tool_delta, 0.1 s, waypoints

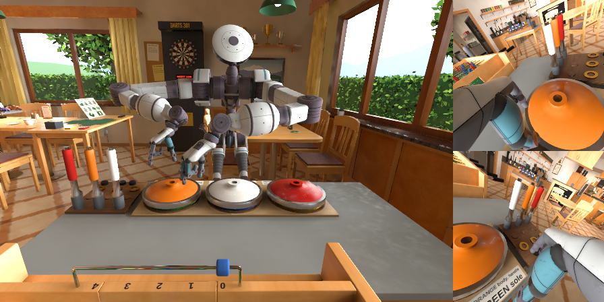R -328 373 1054, 8 99 -14, -86 0 -51, 70, tips 21 -2 154, 21 121 155, 9 54 93. L -143 374 841, -11 99 10, 63 0 77, 41, tips 21 -16 153, 21 -100 155, 9 -55 93. Base. Camera 505, 0 29 96, 100 -1 0

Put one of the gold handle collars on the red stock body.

R500500500500500500514t500490497i500508498m500501500 L500500500500500500501t501501500m500500499 B501500500
